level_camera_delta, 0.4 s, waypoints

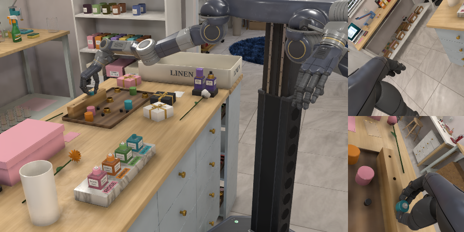R -431 655 1810, -2 100 -1, -88 -2 -48, 19, tips 15 28 125, 24 62 126, 7 63 126, -10 41 66, -22 39 59. L 349 387 973, 0 100 0, 75 0 66, 96, tips 15 12 123, 21 -106 124, 4 -106 125, -13 -107 122, -28 -104 102. Base. Camera 737, -1 40 91, 100 3 0

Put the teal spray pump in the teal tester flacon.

R500465501500500500483t501515496i499493498m499492497r500500495l501500497 L500500500500500500500 B500500500
